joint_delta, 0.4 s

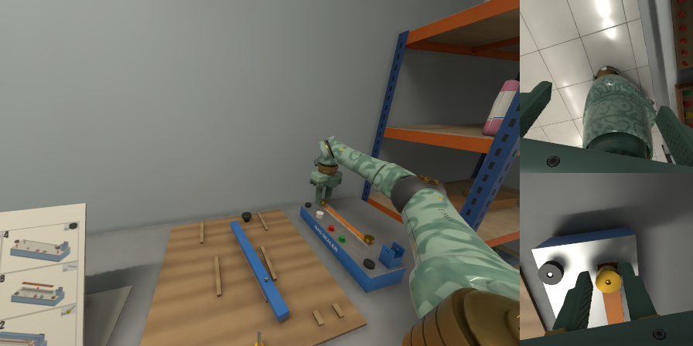R joints 120 81 -91 59 -136 123 141, 466 -677 82, 1 0 -100, -43 -90 -1, 31. L joints 56 97 -29 144 141 -114 117, 331 350 63, -7 -1 -100, 49 -87 -3, 110. Torso joints 153. Base. Head -46 20. Camera 222 -67 424, 65 -67 -35, -72 -70 0

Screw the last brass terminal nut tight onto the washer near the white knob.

R509496490491503502206500 B500500500
